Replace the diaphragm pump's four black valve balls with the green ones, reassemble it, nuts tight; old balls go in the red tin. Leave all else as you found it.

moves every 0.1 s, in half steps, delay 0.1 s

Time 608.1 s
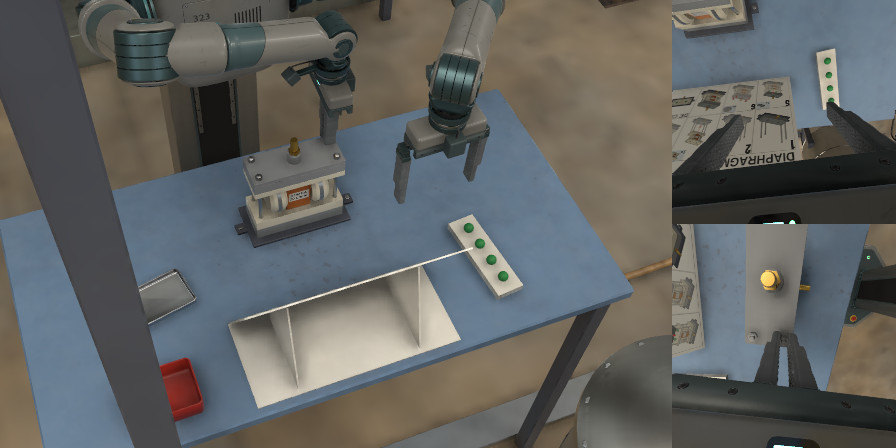C554 R508838553500600499458501591012e432753520 L556811501500600500592500539128e571758584

R499500508504354501500
R499500508502356500500
R499500508502356500500e510562473
R499500508502356500500e509558477
R497500508504356503500e509554479
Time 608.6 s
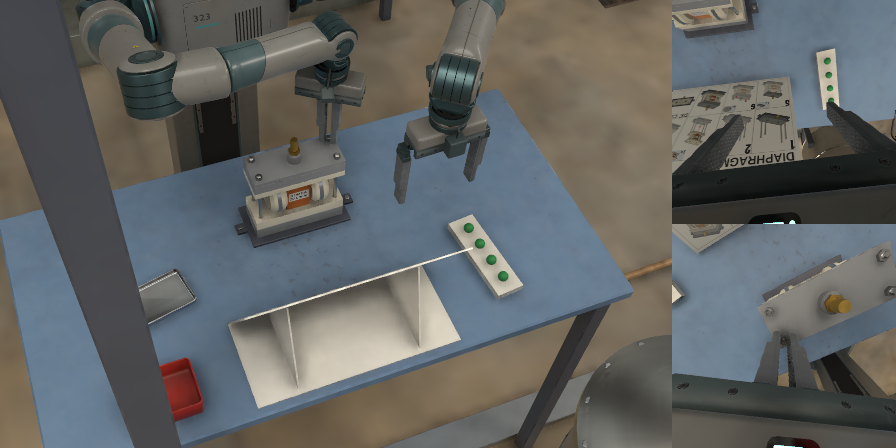C554 R508838552500600499401500512012e433764514 L556811501500600500592500540128e571758584

R497500508502356502500e508542485
R497500508502358502500e508538487
R497500508502360502500e510542487
R495500507502360502500e512546488
R495500507502388502500
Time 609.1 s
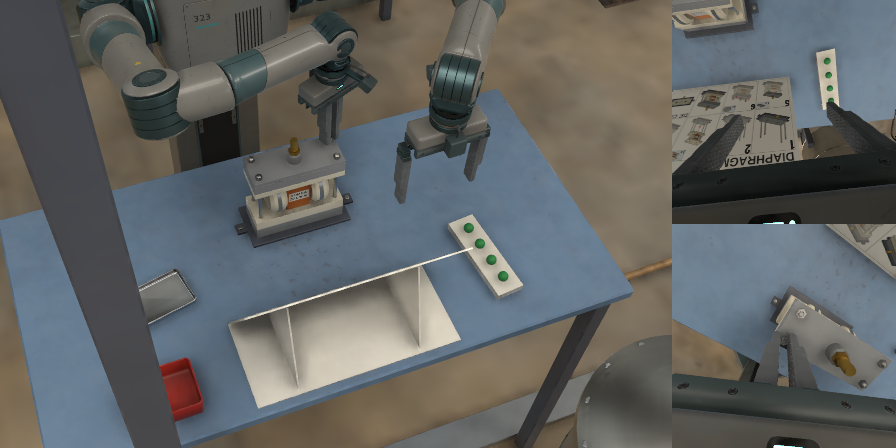C554 R509838552501600499435500424012e435772511 L556811501500600500592500540128e571758584

hold
R495500507502470500500
hold
hold
hold
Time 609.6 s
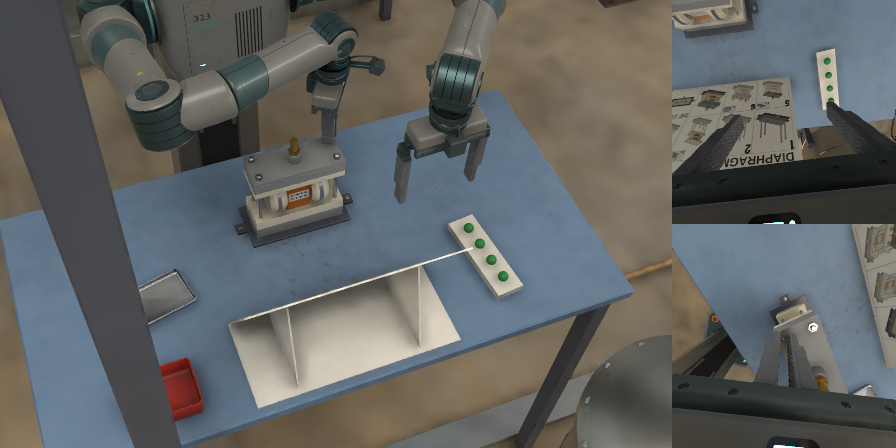C554 R509838553501600499479499402012e436776510 L556811501500600500592500540128e571758584

R495500507502500502510
hold
R495500503
hold
R496500499500512500500
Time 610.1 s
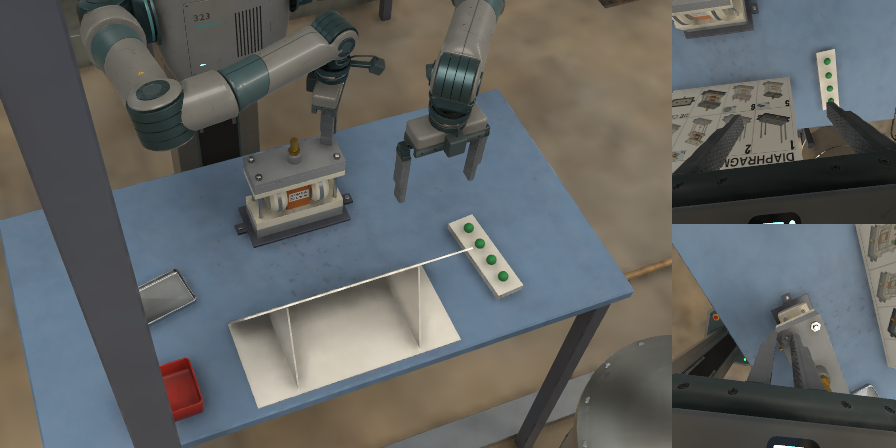C554 R508838553500600500479500402022e436777510 L556811501500600500592500540128e571758584

R498498500500552498500
R498498502500596498500
R498496502500626500500e488460510
R496498501500640500500
R498498502500642500500
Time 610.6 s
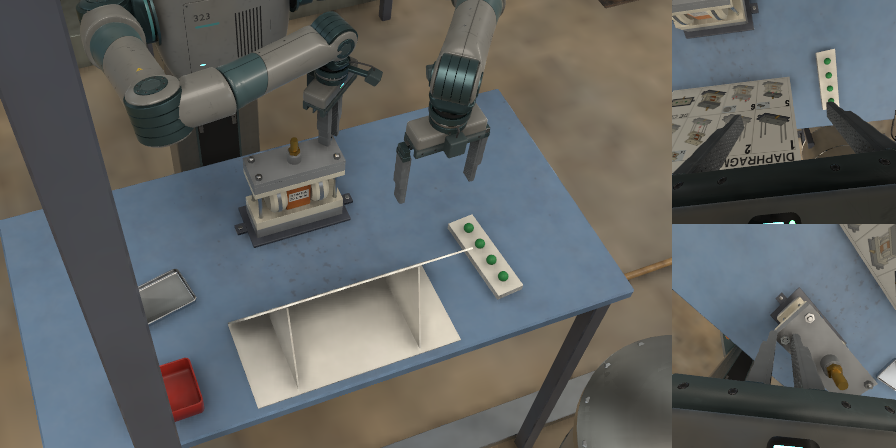C554 R508838553500600500442500418022e435773511 L556811501500600500592500540128e571758584

R498498502498644500500
R498498502498642500500e491452519
R498498500498644500500
R496498501500644498500
R498498502500644498500e490448525
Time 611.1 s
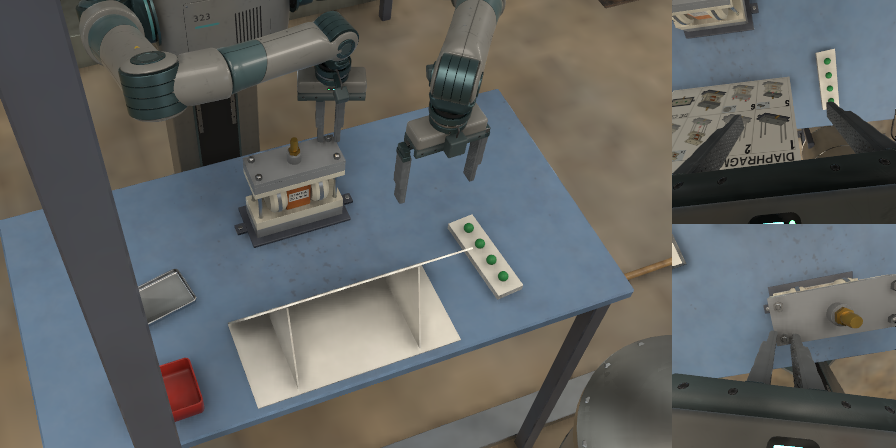C554 R508838553499600500400499505022e434763515 L556811501500600500592500540128e571758584

R496496501500642498500
R498496500500642500500
R498496500498642500500
R498498502498644500500e498444540
R496498501498644498500
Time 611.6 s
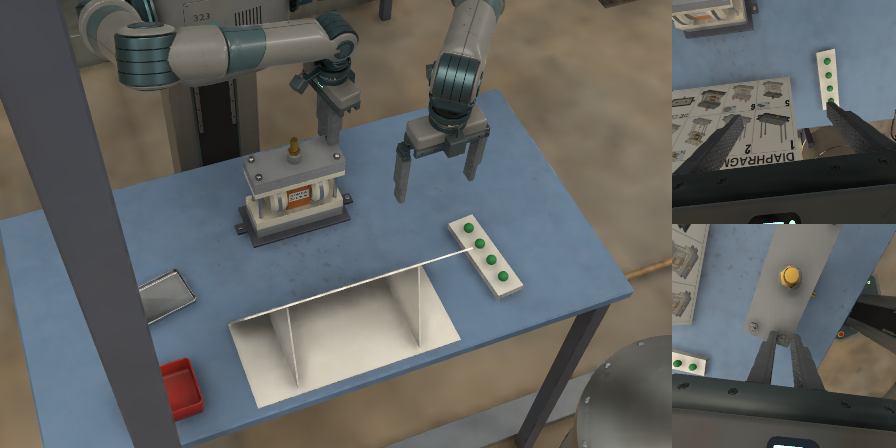C554 R508838553499600500451500587022e432752521 L556811501500600500592500540128e571758584

R496498501498644498500e499440548
R496498501500642498500
R498498502500642500500e506442557
R498498500500642500500
R498496500498642500500
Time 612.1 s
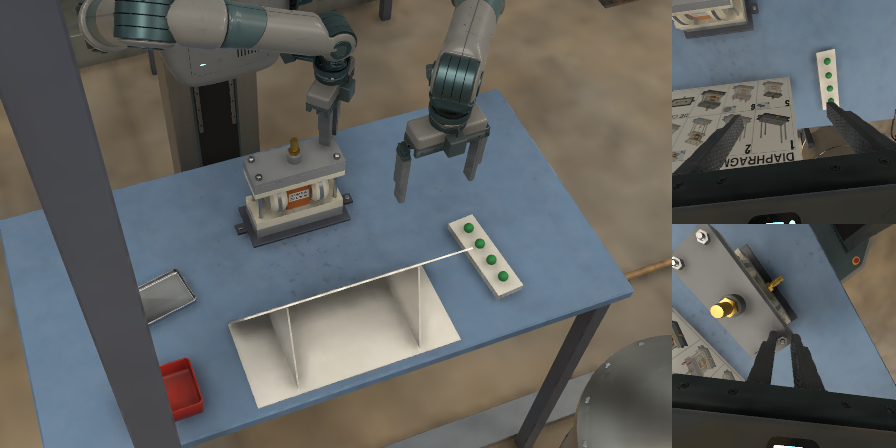C554 R508838553500600500547500588022e432739531 L556811501500600500592500540128e571758584

R498496500498644500500
R498496502498644498500
R498498502500644498500
R498498502500642498500e524456584
R498498500500642500500
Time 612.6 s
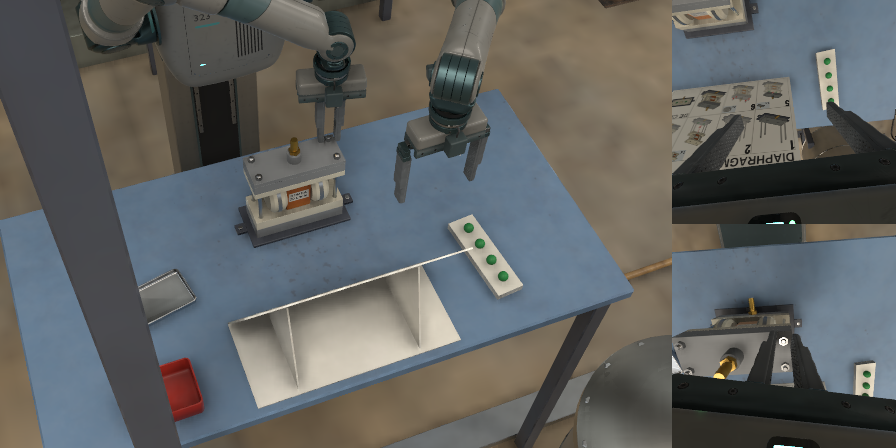C554 R508838553500600500600500507022e435728546 L556811501500600500592500540128e571758584

R498496500498628500500
R498496500498588500500
R498498500500546500500
R496498501500516500500
R496498499500504500485
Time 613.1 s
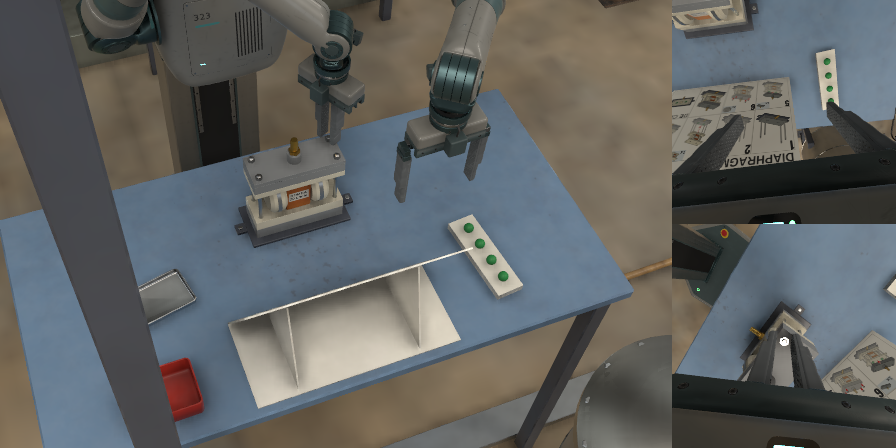C554 R508838553500600500576500435022e439721561 L556811501500600500592500540128e571758584

hold
hold
hold
R495498503500486500500e496512471
R495498503500446500500e483528433
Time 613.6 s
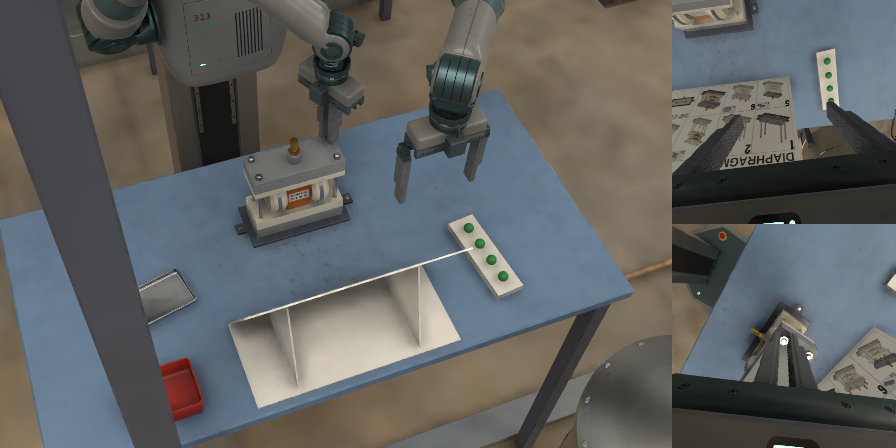C554 R508838553500600500575500433012e439721562 L556811501500600500592500540128e571758584

R495498503500404500500
R495498503502374500500
R495498503502360500500
R495500503502356500500
R497500504502356500500
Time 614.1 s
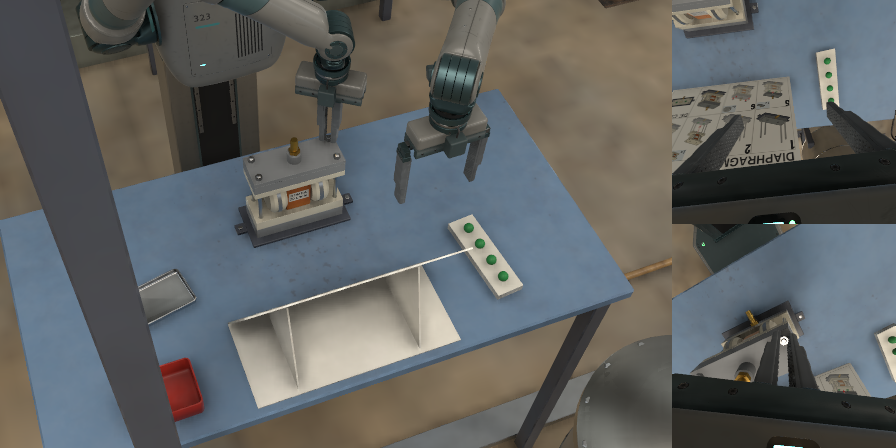C554 R508838553500600499599500488012e435727548 L556811501500600500592500540128e571758584

R497500504502356500500
R497500504502356500500
R497500504502354500500e495570424
R497500504504354501500
R497500504504354503500
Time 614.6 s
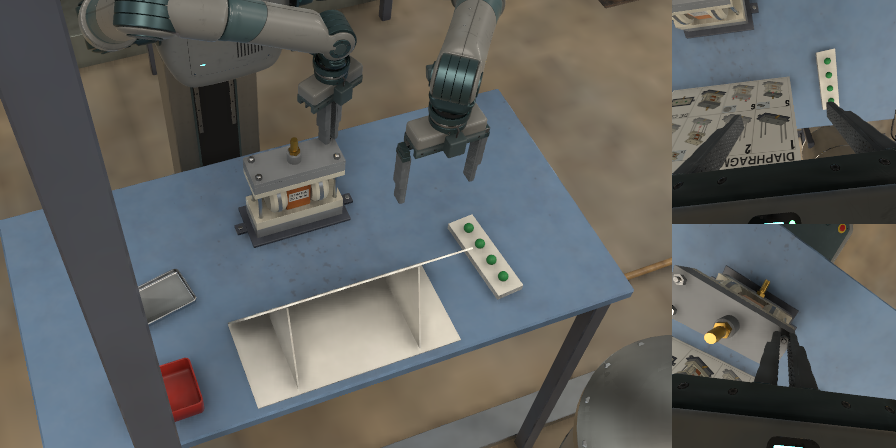C554 R508838553500600499564501577012e432739532 L556811501500600500592500539128e571758584

R497500504502356500500e500572441
R499500504502356500500
R499500506502356500500
R499500506502356500500e506568456
R499500506504354501500
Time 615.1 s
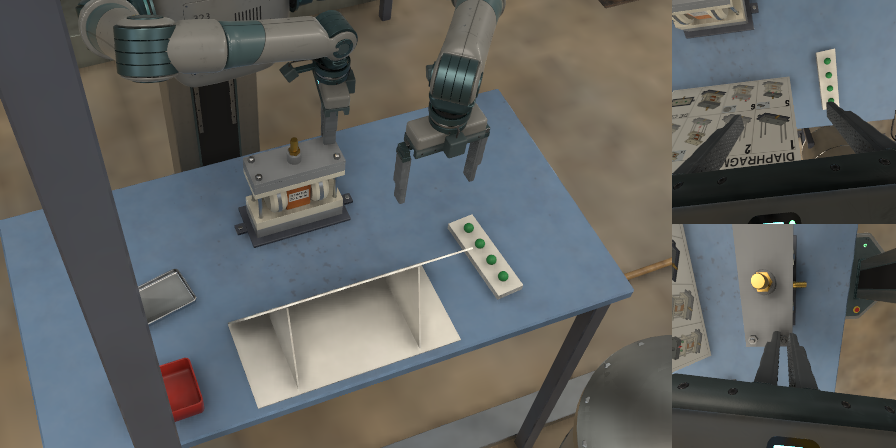C554 R508838553500600499469501595012e432751521 L556811501500600500592500540128e571758584

R499500506504354501500e505564464
R499500506504354501500
R497500506502356500500
R497500508502356500500
R497500508502356500500e509558477
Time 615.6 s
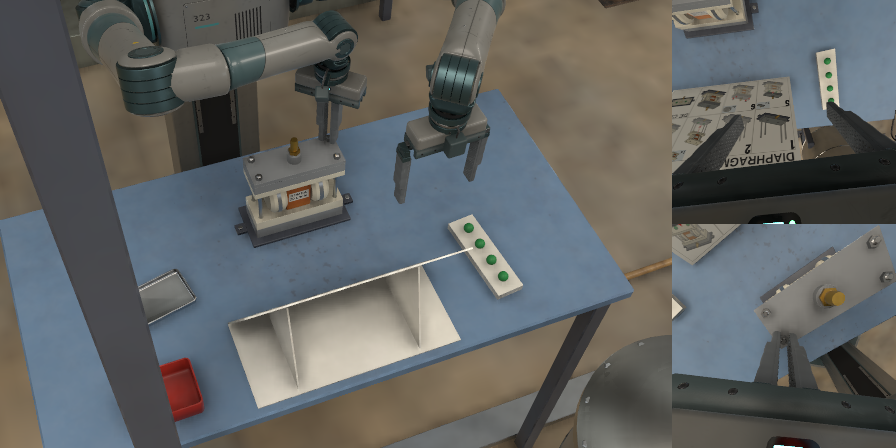C554 R508838552500600499401500515012e434765513 L556811501500600500592500540128e571758584

R497500508502356502500e508546483
R497500508502356502500e508538487
R497500508502358502500e508540487
R497500508502358502500e510546485
R497500508502368502500e512546488
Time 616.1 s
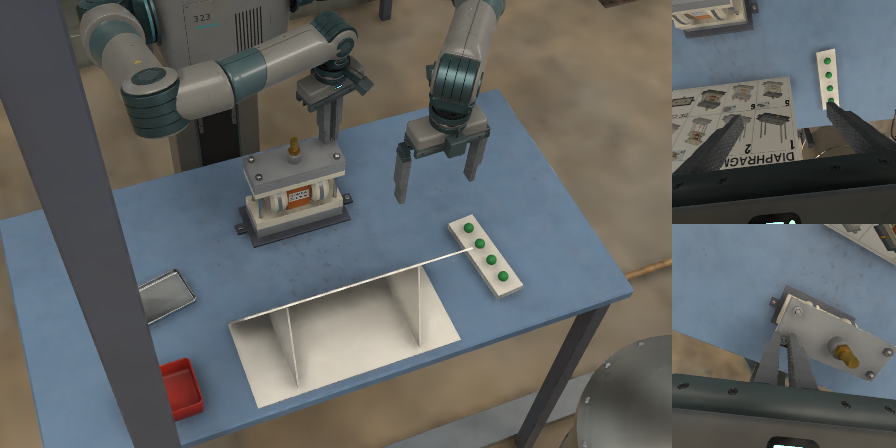C554 R508837552501600499434500425012e435773511 L556811501500600500592500540128e571758584

R495500507502404502500
hold
hold
hold
hold
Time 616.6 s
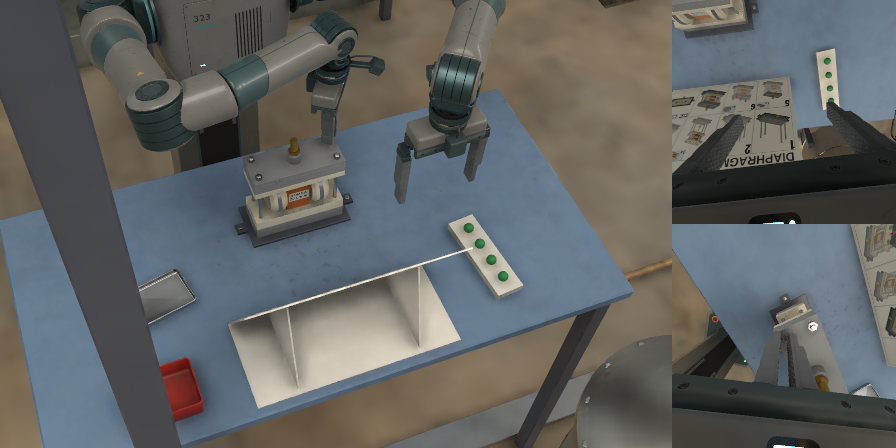C554 R509837553500600499479499402012e436776510 L556811501500600500592500540128e571758584

R495500505502498500510
hold
R498500502502500500500
R498498500502528500500
R498500500500572500500
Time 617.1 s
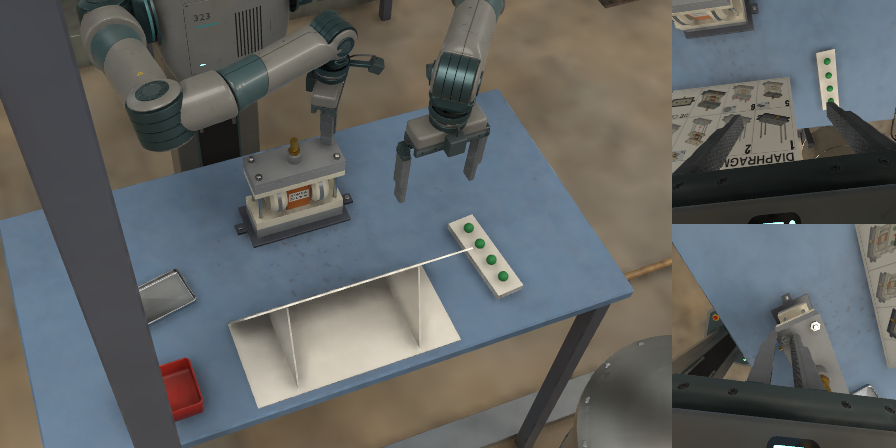C554 R508838553500600500480500402022e436777510 L556811501500600500592500540128e571758584

R498498502500612500500e493466509
R498498502498634500500
R496496501500640500500
R496498501500642500500e490456515
R498498500500642498500
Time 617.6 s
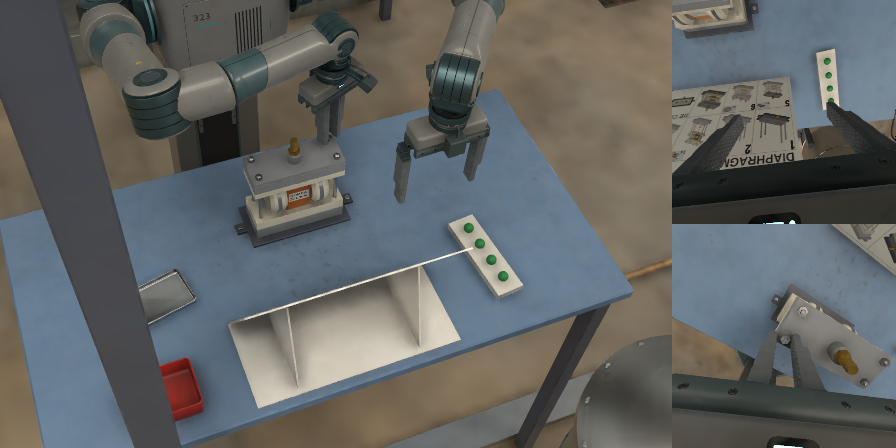C554 R508838553500600500422500438022e435770512 L556811501500600500592500539128e571758584

R498498502498642498500
R498496502498644500500e491448523
R496498501500644500500
R498498502500644500500
R498498502500642498500e492448529
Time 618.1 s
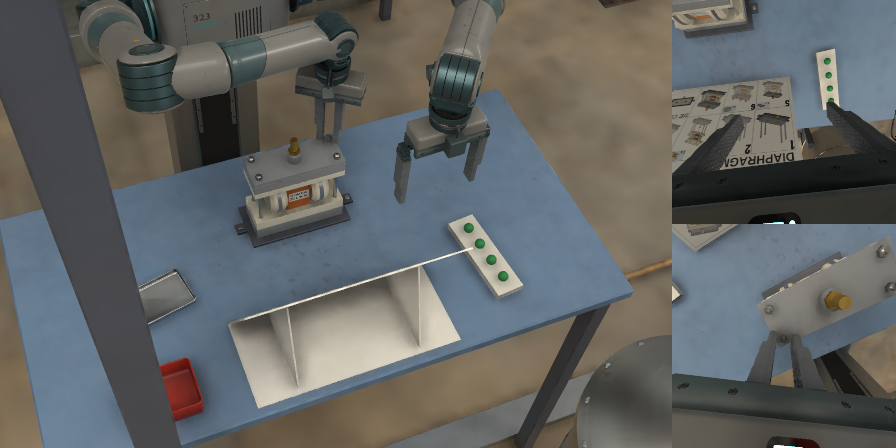C554 R508838553499600500406500533022e433760516 L556811501500600500592500540128e571758584

R498498502500642498500
R496496499498642498500
R496496499498644500500e498444540
R498496502498644500500
R498498502500644500500
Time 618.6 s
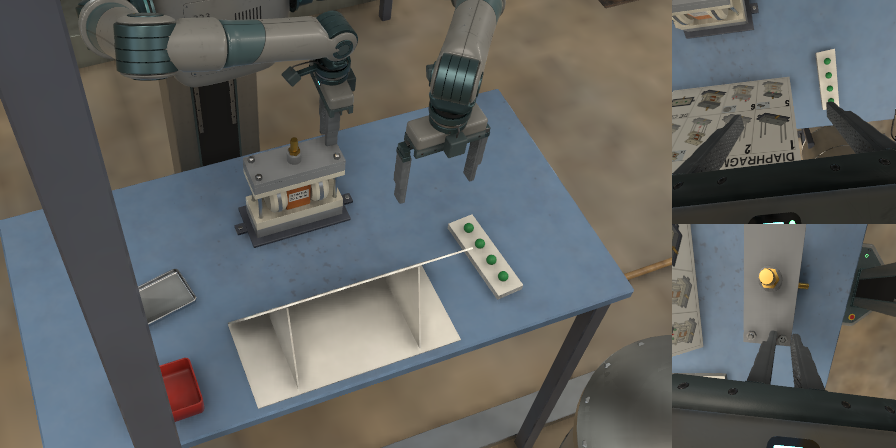C554 R508838553500600500477500597022e432748523 L556811501500600500592500540128e571758584

R498498502500642498500e503442553
R498498500500642498500
R498498500498642498500
R498498502498644500500
R496496501498644500500
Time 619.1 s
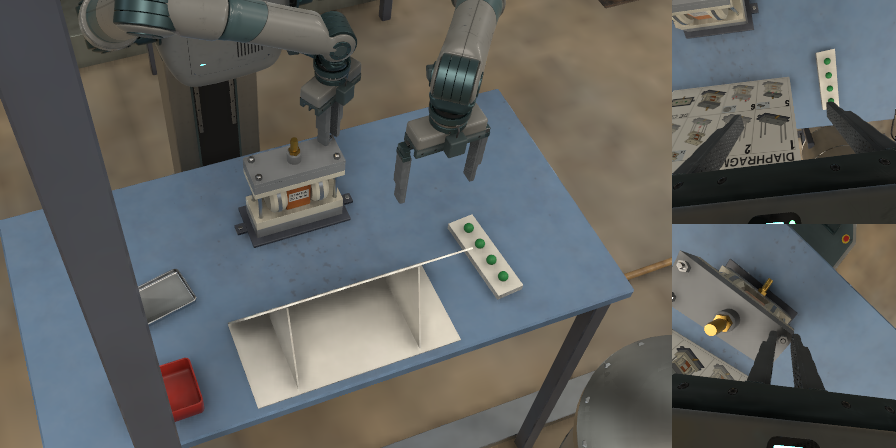C554 R508838553500600501570500571022e433736535 L556811501500600500592500540128e571758584

R496496501500644500500e517450579
R496496499500642500500
R498498500500642500500
R498498500498642500500
R498498502498614500500
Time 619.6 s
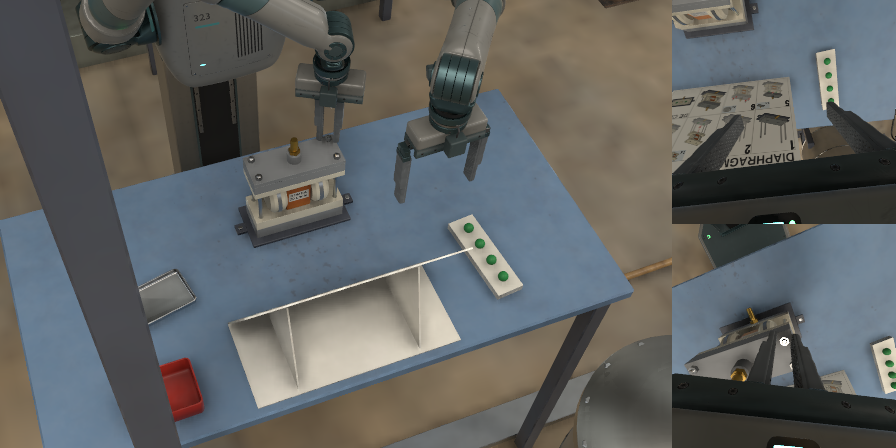C554 R508838553500600501598500479022e436725551 L556811501500600500592500540128e571758584

R498498502498572500500
hold
R496498499500508500484
hold
hold
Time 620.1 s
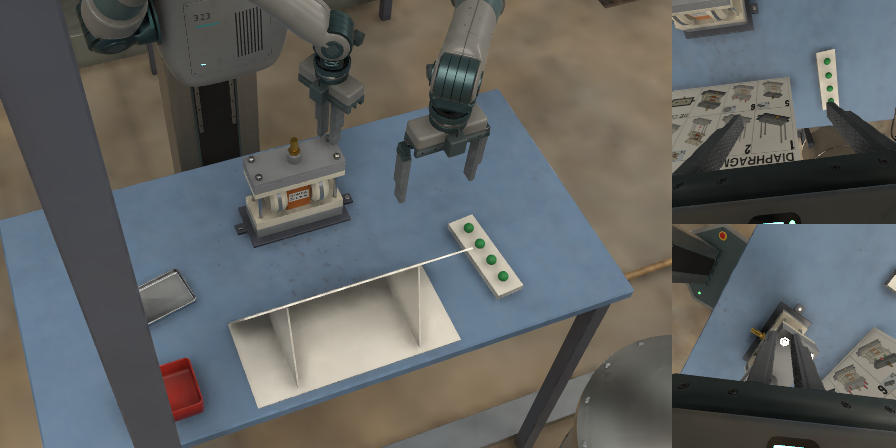C554 R508838553500600500574500433016e439721561 L556811501500600500592500540128e570758584

hold
hold
R496498501500472500500e490516456
R496498501500428500500
R496498501500388500500
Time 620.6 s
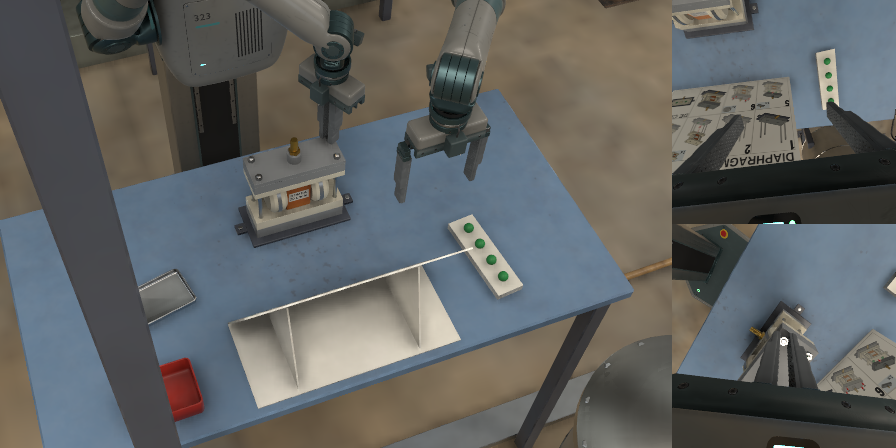C554 R509838553500600500579500439012e438722560 L556811501500600500592500540128e571758584

R496498501502366500500
R496498501502360500500
R496498501502358500500
R498498502502358500500
R498498502502358500500
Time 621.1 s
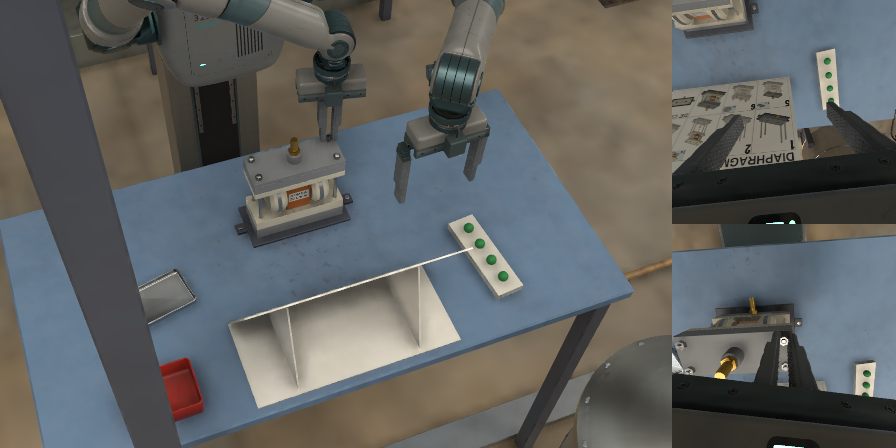C554 R508838553500600499596500527012e434730543 L556811501500600500592500540128e571758584

R498498502502358500500
R498498502502358500500
R500498502502358500500
R499498504502356500500e500568441
R499498504502356500500
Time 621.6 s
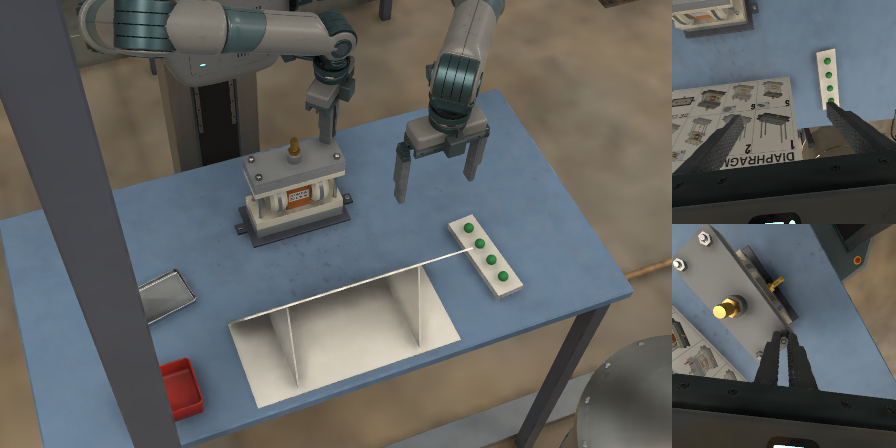C554 R508838553499600499530501596012e432743528 L556811501500600500592500539128e571758584

R499498504502356500500
R499500506502358500500e504566456
R499500506504358501500
R499500506504358501500
R499500508504356501500e507562467
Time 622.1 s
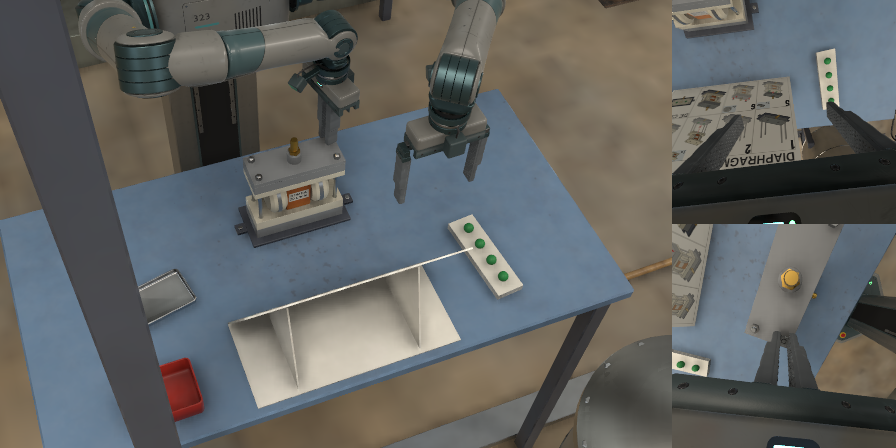C554 R508837552500600499435501576012e432755519 L556811501500600500592500539128e571758584

R499500508502356500500e508558473
R499500508502356500500e510556475
R499500508502356500500e509558477
R497500508504358503500e511560477
R497500510502358502500e508542485
